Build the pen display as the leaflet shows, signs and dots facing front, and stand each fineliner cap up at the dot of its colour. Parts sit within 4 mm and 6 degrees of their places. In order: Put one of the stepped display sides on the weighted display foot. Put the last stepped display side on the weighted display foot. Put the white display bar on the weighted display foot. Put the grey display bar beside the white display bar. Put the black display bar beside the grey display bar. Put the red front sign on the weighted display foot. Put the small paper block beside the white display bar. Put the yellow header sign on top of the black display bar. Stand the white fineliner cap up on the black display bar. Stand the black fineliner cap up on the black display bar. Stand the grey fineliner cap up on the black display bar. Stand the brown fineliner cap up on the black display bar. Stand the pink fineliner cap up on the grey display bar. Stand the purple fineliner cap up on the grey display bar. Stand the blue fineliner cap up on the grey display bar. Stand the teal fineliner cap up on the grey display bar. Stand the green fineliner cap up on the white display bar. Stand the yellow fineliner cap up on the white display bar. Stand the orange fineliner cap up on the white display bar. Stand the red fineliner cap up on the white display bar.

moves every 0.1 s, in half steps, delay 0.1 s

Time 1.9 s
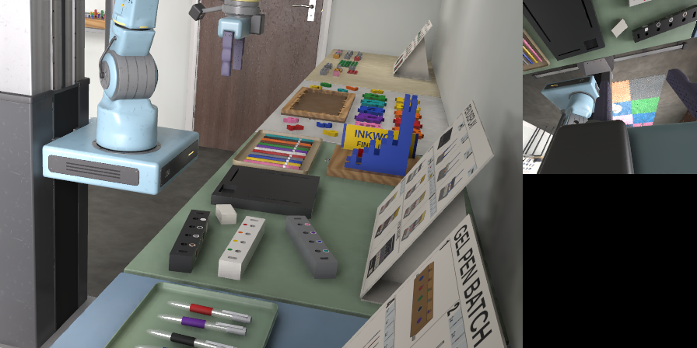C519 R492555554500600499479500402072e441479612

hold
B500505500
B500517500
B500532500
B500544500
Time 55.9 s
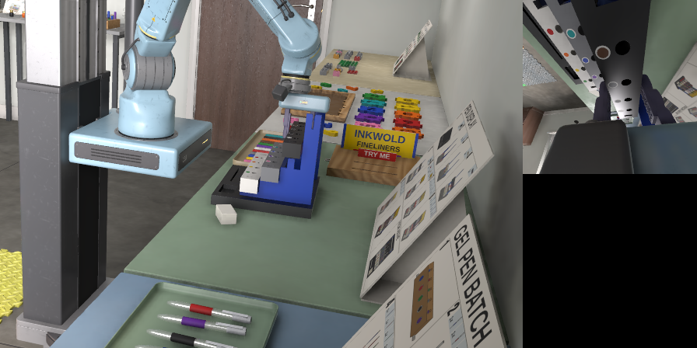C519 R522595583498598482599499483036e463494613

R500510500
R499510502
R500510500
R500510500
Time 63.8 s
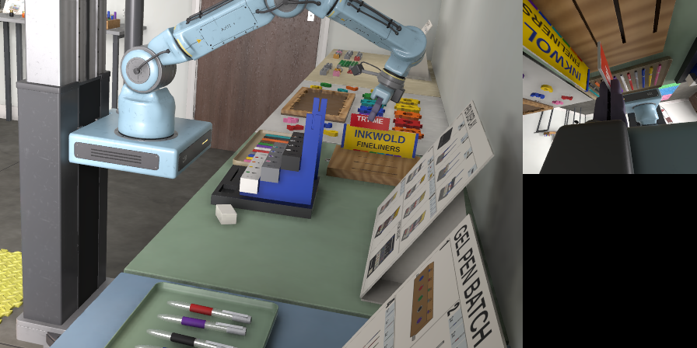C519 R573592649472596510461498408002e509513639

R395462451498540495500
R391474449497542496500
R391482449499542497500
R391488446499544497500
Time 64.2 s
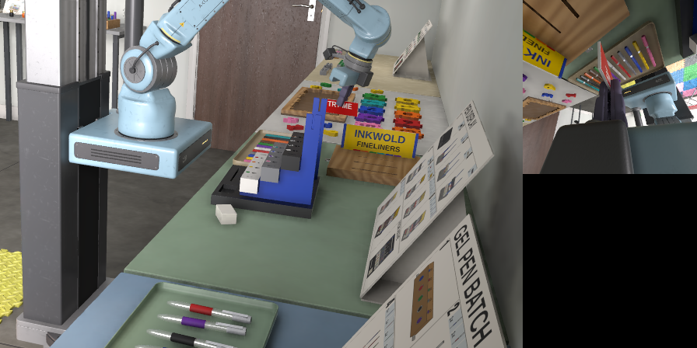C519 R553585640479597515438499421002e492499636

R393494445501544498500
R391502444501546498500
R394510443503544499500
R394516443504546500500
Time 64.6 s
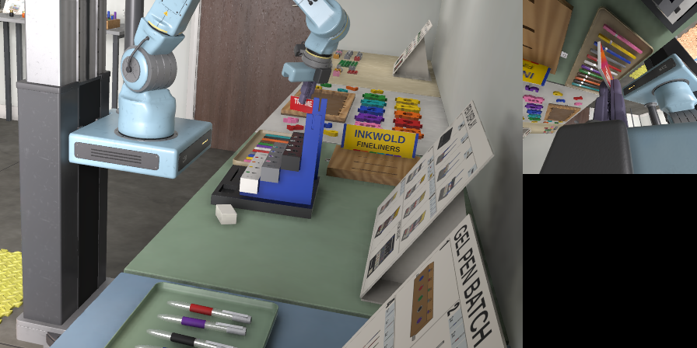C519 R530584628488597521415501447002e472488636

R399522442504546500500
R402530441504546500500
R405540440505544503500
R415558438507544504500e480512446
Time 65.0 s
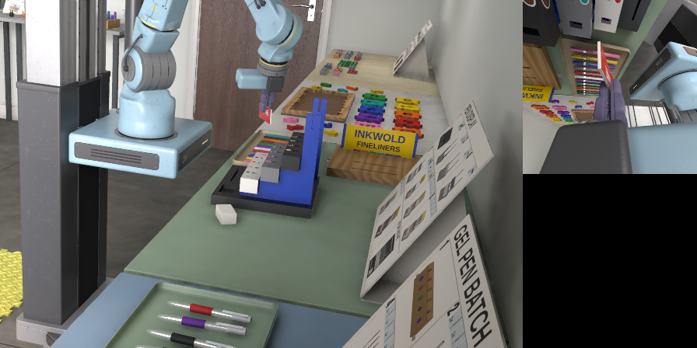C519 R505590613498596528401503484002e459484632

R432572440508542502500
R464586447506534501500
R494588462504524502500
R512570475501514503500
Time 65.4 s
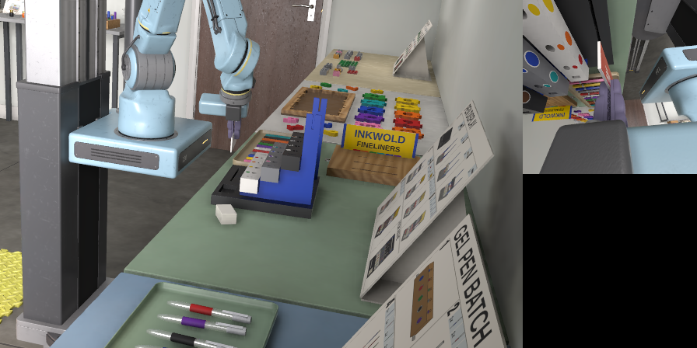C519 R493604601505594533401502510002e459489619

R514540489
R512518499
hold
hold
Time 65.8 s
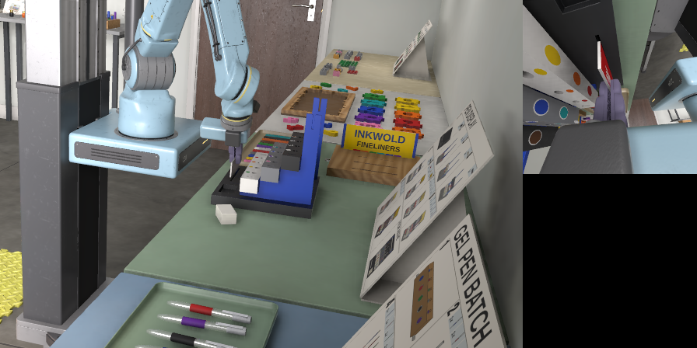C519 R496615598506594533401500516002e465496611

hold
R500500500
R501504498
R501510498
R501512498
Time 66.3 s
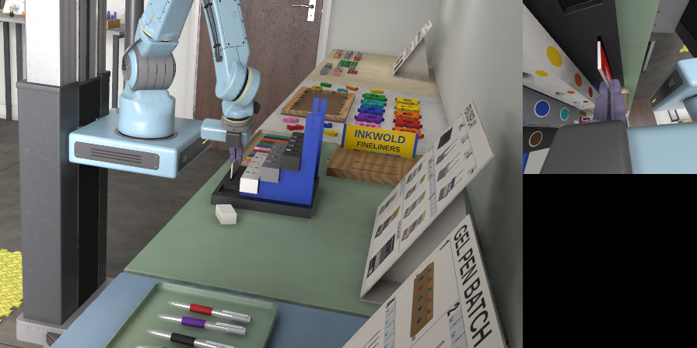C519 R496615598506594533401500516002e465496611

R500510500
R500510500
R500512500
R500510500
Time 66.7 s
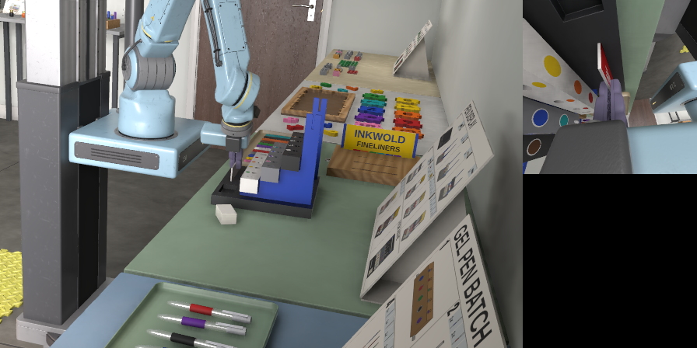C519 R496618598506594533401500516002e466498608

R500510500
hold
R500504500500500500510
R500502500500500500506
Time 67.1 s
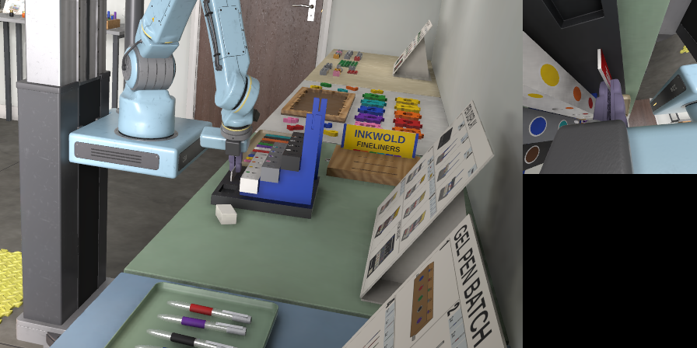C519 R496619598506594533401500516008e466499607

hold
hold
hold
R503498499
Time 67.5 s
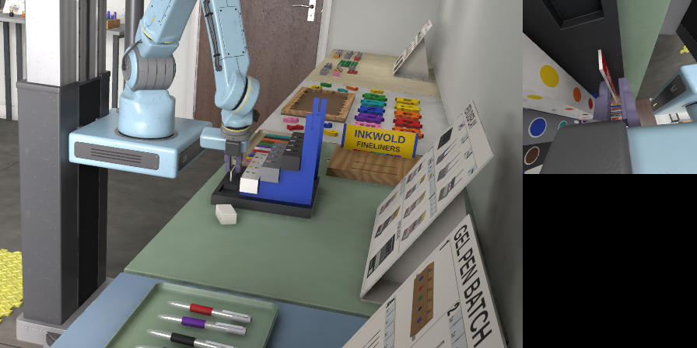C519 R496620598506594533401500516012e467499607

R504498500
R504498500
hold
hold
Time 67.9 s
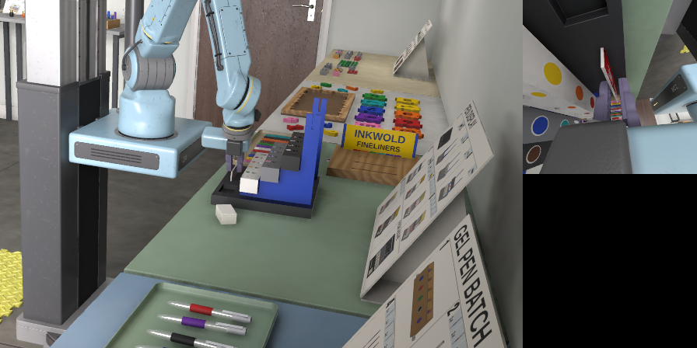C519 R497619598506594533401500516012e467499608

hold
R500498500
R500484500
R499468497498498499500
R497454483495480493500
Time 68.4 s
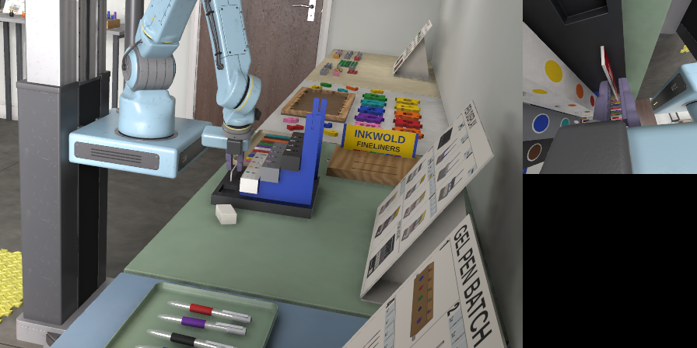C519 R497617598506594533401500516012e465497610

R494452466493458488540
R493464452489446486540
R493480447486440484540
R493488447486436484534
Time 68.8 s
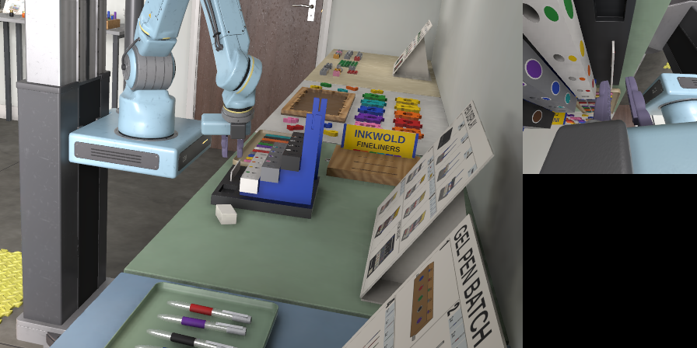C519 R495608591505596529401508489027e461494612

R492492445487434485500
R493498445488436488500
R493500445486436488500e478512476
R493502447486434488500e477512473
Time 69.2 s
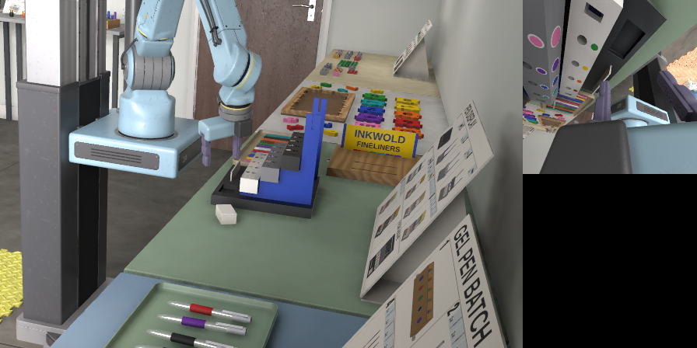C519 R494607578503598520424515437061e455496606

R493504447487434491500e481514475
R495506446487436494500
R493508445487434494500
R493510445487434494500
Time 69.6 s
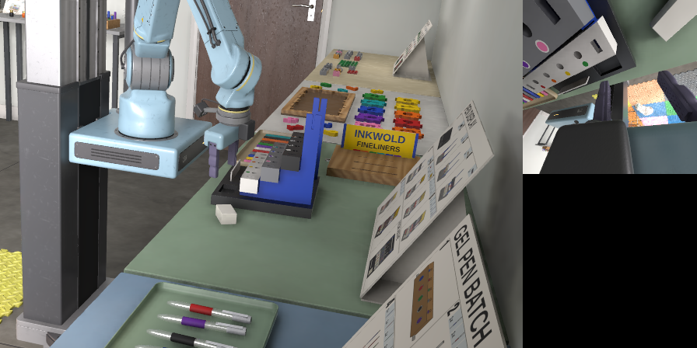C519 R493607567501599512459512410061e452499602

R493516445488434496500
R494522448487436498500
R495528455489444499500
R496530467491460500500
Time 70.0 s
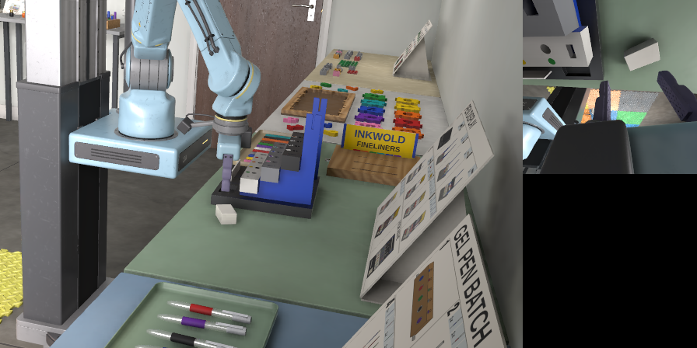C519 R491611554500600503514503401061e450506594

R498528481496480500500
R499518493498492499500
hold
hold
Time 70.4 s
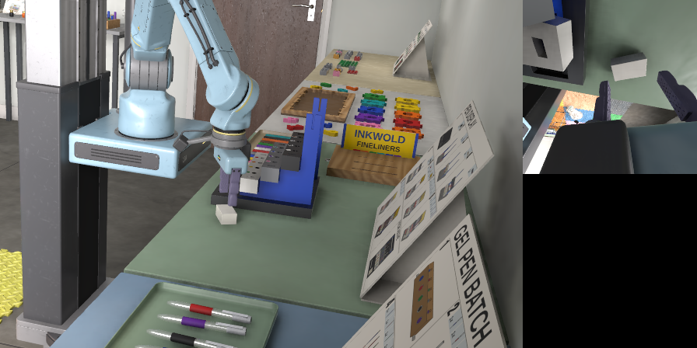C519 R491616550500600500528500404061e450508591

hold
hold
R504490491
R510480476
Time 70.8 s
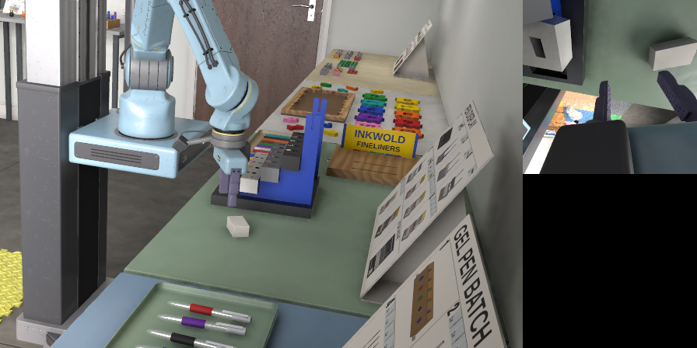C519 R491616550500600500528500404061e450508591

R521484452500498500500
R528498434
R525512445500498500500
R512518470
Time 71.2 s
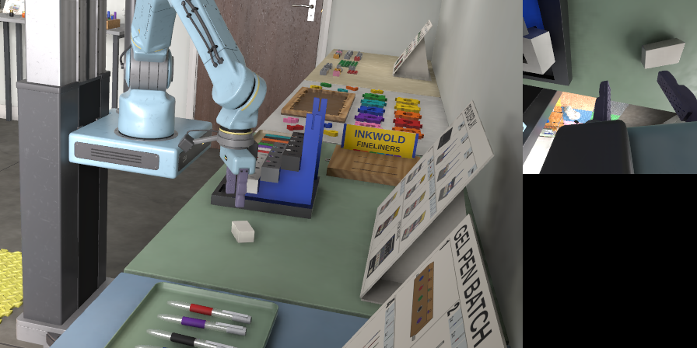C519 R495613541500600500529500404061e452513588

R506512487
hold
R500500500
hold
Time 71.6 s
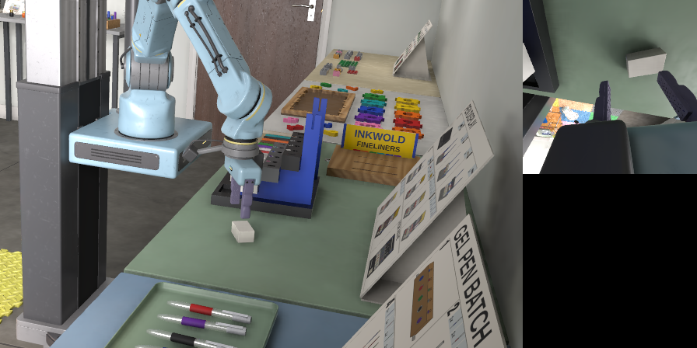C519 R497616537500600500529500404061e453516585

R502500496
R509500478
R517500461
R512502470
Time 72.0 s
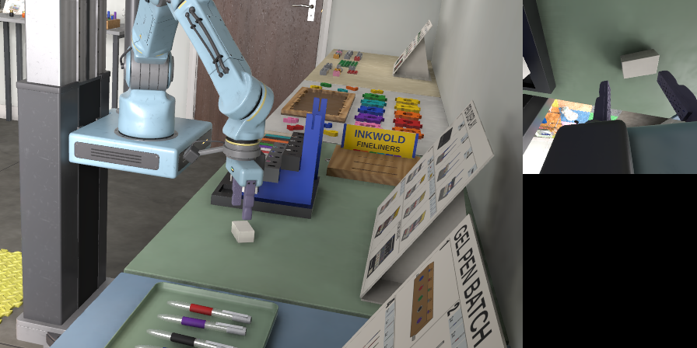C519 R499616533500600500529499404061e454518584

hold
hold
hold
R500516500
